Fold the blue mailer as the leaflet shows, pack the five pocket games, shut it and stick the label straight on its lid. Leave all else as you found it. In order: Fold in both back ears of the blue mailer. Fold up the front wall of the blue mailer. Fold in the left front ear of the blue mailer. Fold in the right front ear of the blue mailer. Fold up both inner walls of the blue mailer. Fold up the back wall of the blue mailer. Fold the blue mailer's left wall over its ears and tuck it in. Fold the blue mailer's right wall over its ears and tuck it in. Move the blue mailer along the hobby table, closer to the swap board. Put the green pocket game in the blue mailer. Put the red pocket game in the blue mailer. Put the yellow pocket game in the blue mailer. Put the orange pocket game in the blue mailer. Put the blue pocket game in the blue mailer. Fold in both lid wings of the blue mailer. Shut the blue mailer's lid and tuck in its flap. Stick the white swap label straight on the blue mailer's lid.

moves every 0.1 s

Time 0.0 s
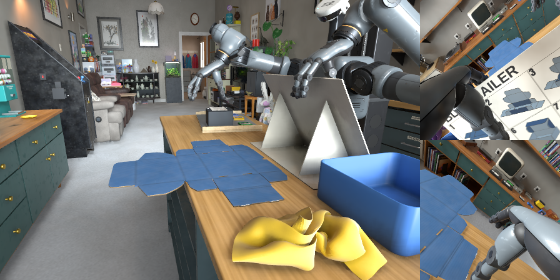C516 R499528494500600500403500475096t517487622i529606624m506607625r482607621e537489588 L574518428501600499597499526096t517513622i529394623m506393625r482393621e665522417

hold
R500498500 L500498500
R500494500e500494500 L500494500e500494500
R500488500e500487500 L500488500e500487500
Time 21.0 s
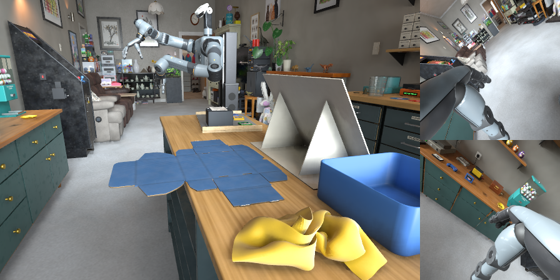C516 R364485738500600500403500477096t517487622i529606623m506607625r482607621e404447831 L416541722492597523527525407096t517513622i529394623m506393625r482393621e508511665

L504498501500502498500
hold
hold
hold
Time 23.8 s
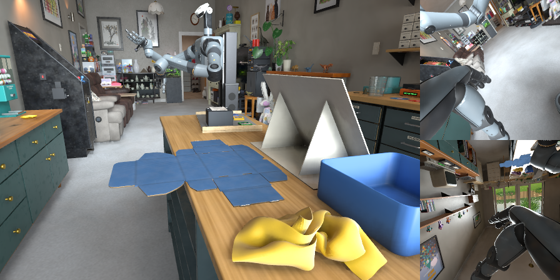C516 R356448739434446449541532414096t517487622i529606623m506607625r482607621e413494858 L417541722494597523526524406096t517513622i529394623m506393625r482393621e508511665

R471557522492510442500e516525507
R485570517496507442500e516522507
R501577514499505443500e516521507
R515580514502504445500e517520508
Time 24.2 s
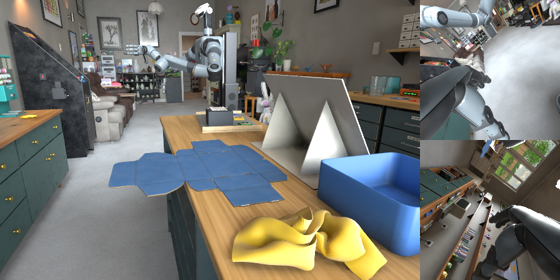C516 R351482747410515458540490409096t517487622i529606623m506607625r482607621e420504862 L417541722494597524526524407096t517513622i529394623m506393625r482393621e508511665

R526578516505503448500e518517510
R531572524507502453500e520514513
R530565534508502460500e523512518
R527557543508501466500e525509522
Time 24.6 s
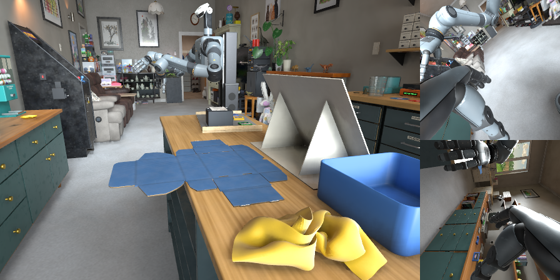C516 R365514759439571466525477406096t517487622i529606623m506607625r482607621e430511868 L417541722494597524526524407096t517513622i529394623m506393625r482393621e508511665

R525549548508500470500e527505524
R526542549508500474500e527502523
R527534547507499477500e526500523
R528527543505497480500e524498521
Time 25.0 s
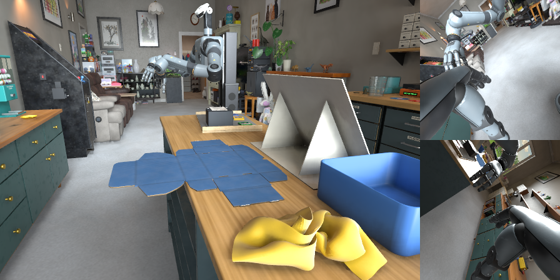C516 R379532780471592473518478404096t517487622i529606623m506607625r482607621e442513879 L417541722494597524526524407096t517513622i529394623m506393625r482393621e508511665

R528520538504497482500e522496518
R527515532503497484500e520495515
R526510527502496486500e517495513
R523507523501496489500
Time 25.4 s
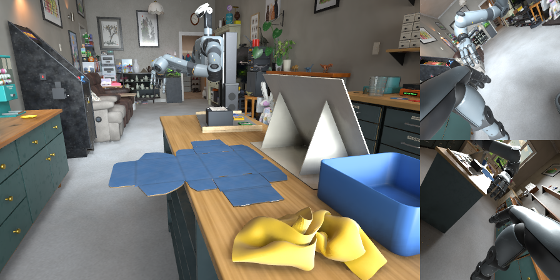C516 R392538793494597475518477404096t517487622i529606623m506607625r482607621e452511886 L417541722494597523526524406096t517513622i529394623m506393625r482393621e508511665

R518504518501497491500
R514502514501498493500
R511502510501498495500
R506501506
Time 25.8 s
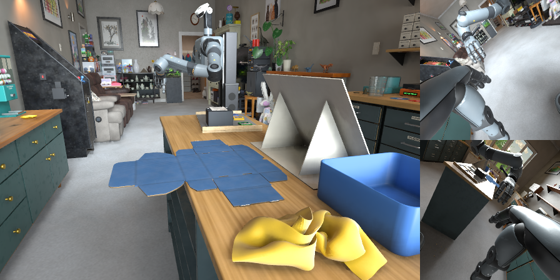C516 R399540799504597476519476405096t517487622i529606623m506607625r482607621e456510889 L417540722494597523526524406096t517513622i529394623m506393625r482393621e508511665

R502500503500499499500
hold
hold
hold
R500500500
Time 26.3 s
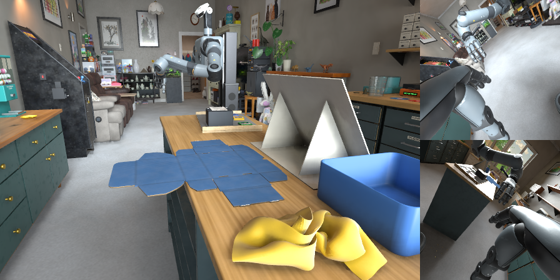C516 R399540799505597476519476405096t517487622i529606623m506607625r482607621e457509889 L417541722494597523526524406096t517513622i529394623m506393625r482393621e508511665

Lm500502500
Lm500519499r501510501
Lm500544486r504542495
Li500501500m500556464r505563468
Lm500542457r504552449
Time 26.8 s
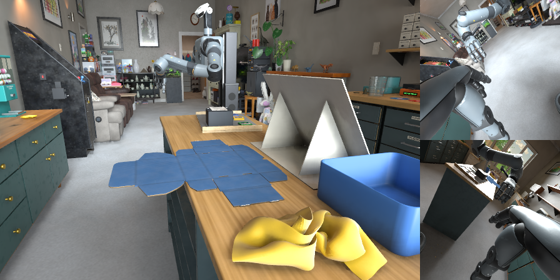C516 R399540799504597476519476405096t517487622i529606623m506607625r482607621e457509889 L417541722494597523526524406081t517513622i529394624m506437610r486436614e508511665

Lr501524453
Lm500505486
Lm500502494
Lm500500495r500500498
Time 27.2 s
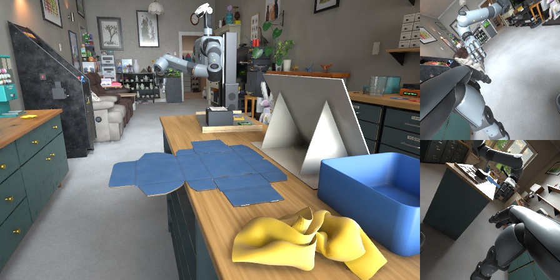C516 R399540799504597476519476405096t517487622i529606623m506607625r482607621e457509889 L417540722494597523526524406071t517513622i529395624m506456579r487460568e508511665

Rm500498500 Lr500500499
Rm500481499r501490501
Rm500456486r504458495
Ri500499500m500444464r505437468
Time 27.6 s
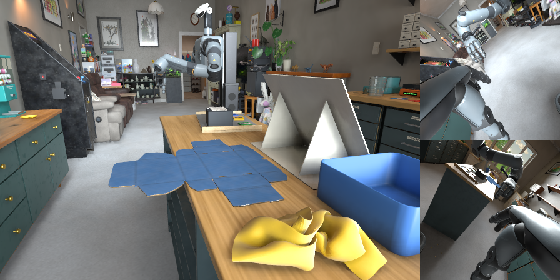C516 R399540799504597476519476405092t517487622i529606623m506585622r483592622e457509889 L417541722494597523526524406071t517513622i529395624m506456575r487460567e508511665

Rm500458457r504448449
Rr501476454
Rm500495486
Rm500498494r500500492
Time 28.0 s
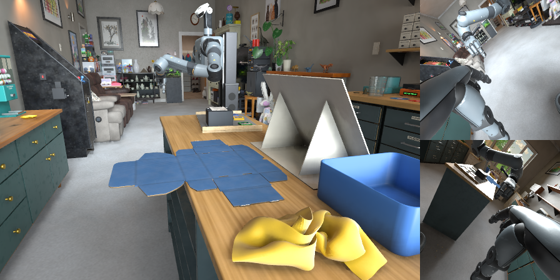C516 R399540799504597476519476405071t517487622i529605624m506544580r487540570e457509889 L417541722494597523526524406071t517513622i529395624m506456575r487460567e508511665

Rm500500495r500500497
B502500500
B509500500
B518500500
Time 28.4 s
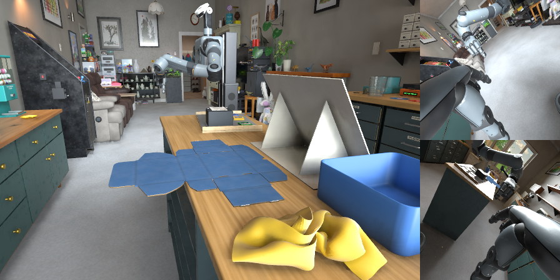C516 R398539799504597476520476405071t517487622i529605624m506544575r487540567e455509889 L417540722494597523526524406071t517513622i529395624m506456575r487460567e506511664

B527500500
B535500499
B542500499
B549500499
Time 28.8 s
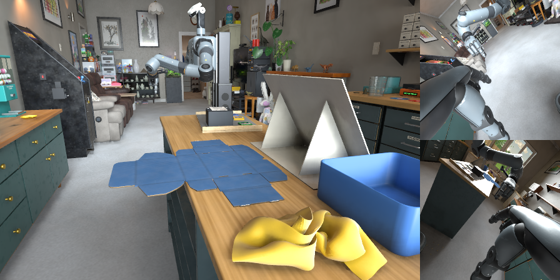C516 R384539796504597476519476405071t517487622i529605624m506544575r487540567e441509885 L402540718494597523526524407071t517513622i529395624m506456575r487460567e492511661

B555500500
B560500500
B564500500
B567500500
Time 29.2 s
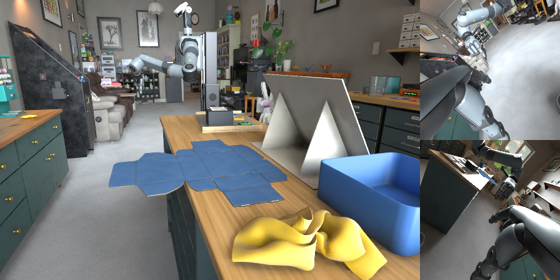C516 R358539790504597476519476405071t517487622i529605624m506544575r487540567e416509879 L377540712494597523526524406071t517513622i529395624m506456575r487460567e467511655

B569500500
B569500500
B569500500
B567500500
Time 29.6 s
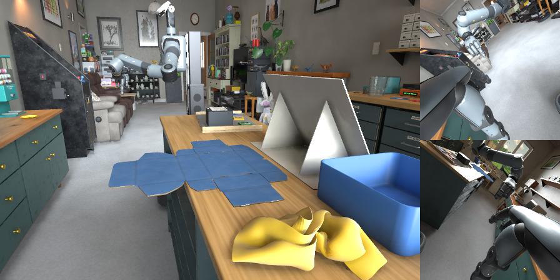C516 R329540783504597476519476405071t517487622i529605624m506544575r487540567e386509872 L347541705494597523526524406071t517513622i529395624m506456575r487460567e437511648

B564500500
B559500500
B555500498
B549499497
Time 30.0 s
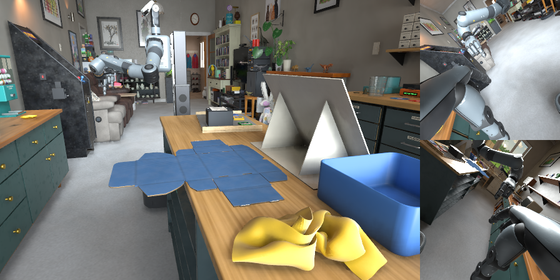C516 R303540776505597476520476405071t517487622i529605624m506544575r487540567e360509866 L321541699494597524526524407071t517513622i529395624m506456575r487460567e412511642

B542500500
B534500502
R502499500500500500500 B525500503
B516500501
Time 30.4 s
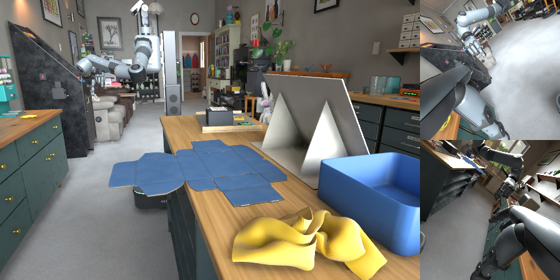C516 R287540773505597476519476405071t517487622i529605624m506544575r487540567e345509863 L306541695494597524526524406071t517513622i529395624m506456575r487460567e396511638

B508500501
B504500503
B505500507
B510500515
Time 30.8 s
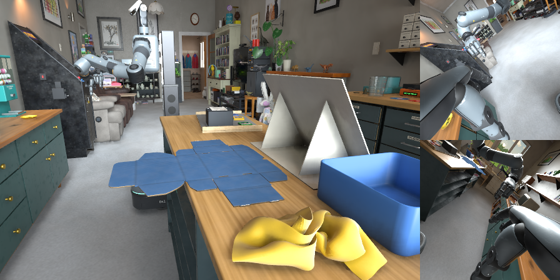C516 R286540772505597476520476405071t517487622i529605624m506544575r487540567e341509861 L304540694494597523526524407071t517513622i529395624m506456575r487460567e394511637

B515500522
B520500529
B525501535
R500500499 B530501542
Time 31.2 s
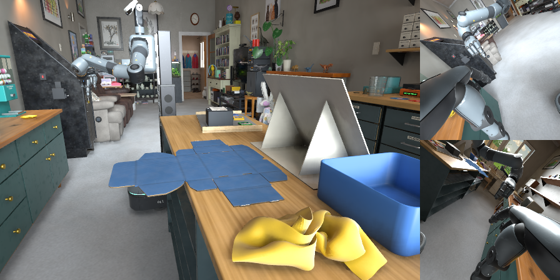C516 R278540762506597476526476407071t517487622i529605624m506544575r487540567e325509854 L301540686492597523533524409071t517513622i529395624m506456575r487460567e396511635

L500500499 B534501547
B538502551
B542502557
B546503562
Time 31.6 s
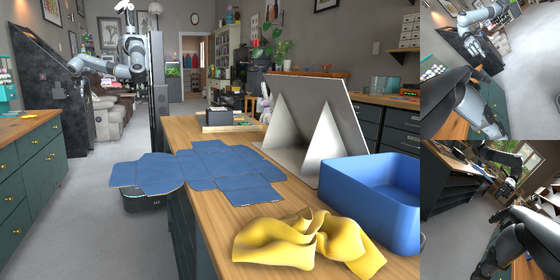C516 R261540736510597478542476413071t517487622i529605624m506544575r487540567e294509837 L298540665488597521548524416071t517513622i529395624m506456575r487460567e399511632

B549503566
B552503570
B554504572
R500500499 L501500499 B557504577
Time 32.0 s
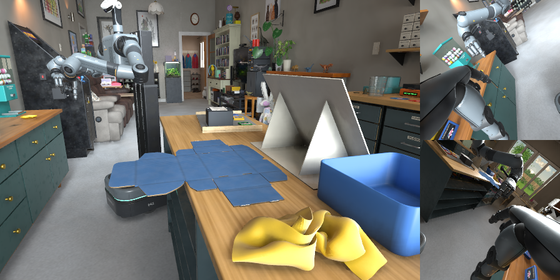C516 R247540700515597481560476424071t517487622i529605624m506544575r487540567e258509806 L298540639484597518565524428071t517513622i529395624m506456575r487460567e404511628

B559504579
B560505580
R501500499 B561505583
B561505582
